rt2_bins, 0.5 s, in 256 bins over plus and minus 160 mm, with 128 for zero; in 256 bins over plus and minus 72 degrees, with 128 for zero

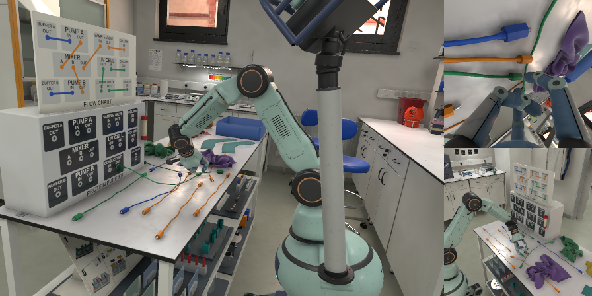R 433 -201 27, -8 -68 -73, -6 -73 68, 31, tips 0 28 102, 18 10 146, -18 10 146. Base. Camera 10 928 455, 27 -93 -25, -95 -29 8

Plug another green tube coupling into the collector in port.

0 129 130 114 129 128 126 200 128 128 128 128 128 128 128 128 128 128 128 128
